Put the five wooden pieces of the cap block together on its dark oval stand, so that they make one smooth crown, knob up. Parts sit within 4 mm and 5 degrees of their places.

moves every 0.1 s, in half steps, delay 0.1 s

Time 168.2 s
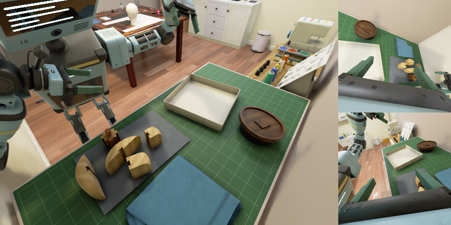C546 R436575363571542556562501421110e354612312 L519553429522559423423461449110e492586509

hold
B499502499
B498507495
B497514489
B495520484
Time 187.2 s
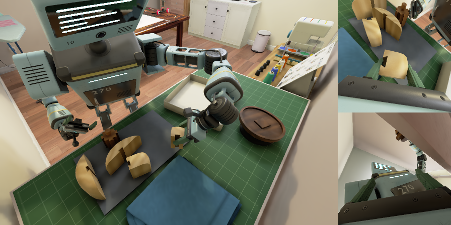C546 R392644380571431485570566528110e310642438 L506626343432574506508500600059e551584415

L534496497500462500500e519494546
L535498498500462500500
L534496499500464500500
L534494499500464500500
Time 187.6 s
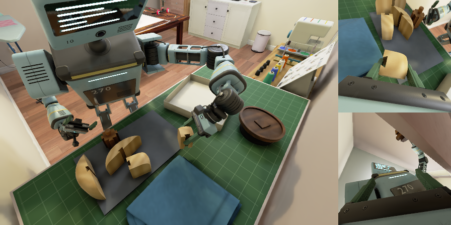C546 R392643380571431485570566528110e310641438 L515625342434573484476500597059e556583428

L535496498500464500500
L535496498498462499500
L537496499498462499500
L537496499500464500500
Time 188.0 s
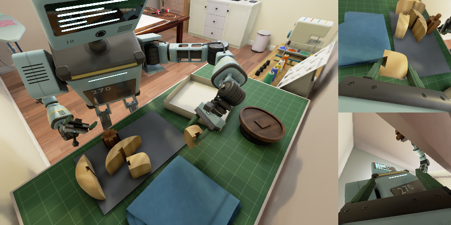C546 R392643380571431485570566528110e310641438 L522624342440574468453500588059e558583435

L537496499500464500500
L537496499500462500500
L538496500500462500500
L538496500500464500500e501490534
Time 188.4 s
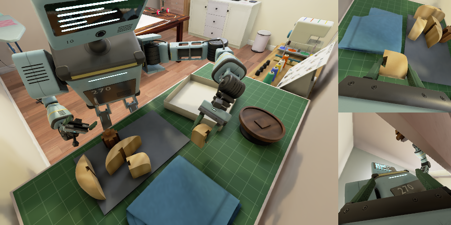C546 R392643380571431485570566528110e310641438 L530624342452574453430500571059e560583444

L538496500500464500500
L537494502500464500500
L537494502500462500500
L540496502500462500500
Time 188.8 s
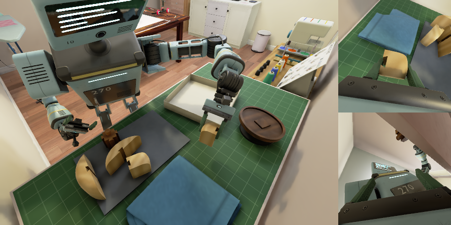C546 R392643380571431485570566528110e310642438 L540623342469574440411500545059e560582453

L540496502500464500500
L540496502500464500500
L539496503500462500500
L539496503500462500500
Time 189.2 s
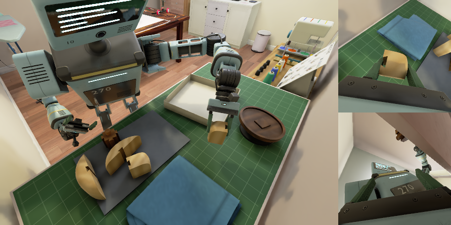C546 R392643380571431485570566528110e310642438 L548622343487574433402500518059e560581456

L539496503500462500500
L540498504500462500500e498488506
L539496506500462500500e499492502
L539494506501464498500e500496497
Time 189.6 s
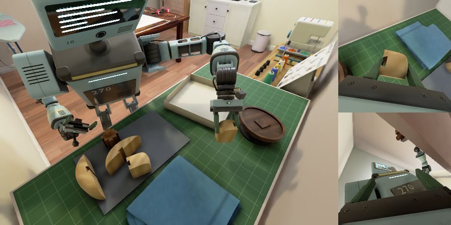C546 R392643380571431485570566528110e310642438 L557621344507573432401500490059e559580458

L539498506501464498500e499494494
L540496504500462500500
L539496506500462500500
L541496507500462500500
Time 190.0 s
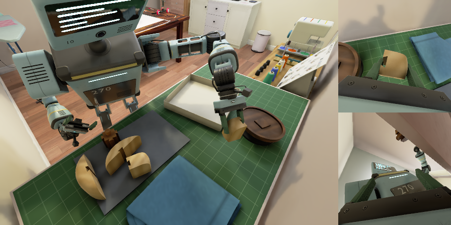C546 R392643380571431485570566528110e310642438 L565620345524574436406500465059e559579457

L539496509500462500500
L538496508500462500500
L538496508500464500500
L539496509500464500500e498488477
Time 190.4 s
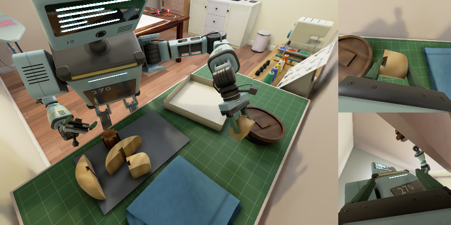C546 R392643380571431485570566528110e310642438 L574620347540574446420500440059e559578454

L539496509500462500500e497486475
L538494510501462498500e497488472
L536496509501462498500e496486471
L536496509500462500500
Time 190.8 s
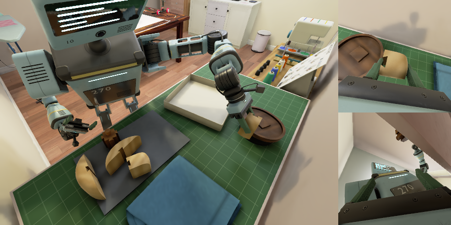C546 R392643380571431485570566528110e310642438 L583619349556574462443500418059e559575447

L536494509500464500500
L537496512501464498500
L537496512501462498500
L535496511498462499500
